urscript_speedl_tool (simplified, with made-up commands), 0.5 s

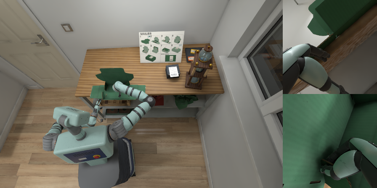R -242 1139 683, 56 78 26, -73 31 61, 0, tips 15 30 104, 16 40 101, 4 41 101. L -491 1221 554, 21 56 80, -10 83 -55, 81, tips 13 9 104, 18 -88 105, 4 -87 106. Base. Camera 2001, -7 88 47, 100 8 0

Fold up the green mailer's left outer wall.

right: speedl(in_tool([0.000, 0.001, 0.000, 0.00, 0.00, 0.00]), a=5)
right: rq_move(255)
right: set_thumb([0.000, 0.000, 0.000])
right: set_index([0.000, 0.000, 0.000])
right: set_middle([0.000, 0.000, 0.000])
left: speedl(in_tool([0.001, -0.083, -0.023, -0.03, 0.07, -0.28]), a=5)
left: rq_move(25)
left: set_thumb([0.000, -0.020, 0.003])
left: set_index([0.000, 0.009, 0.002])
left: set_middle([0.000, 0.004, -0.001])
set_base([0.000, 0.000, 0.000])
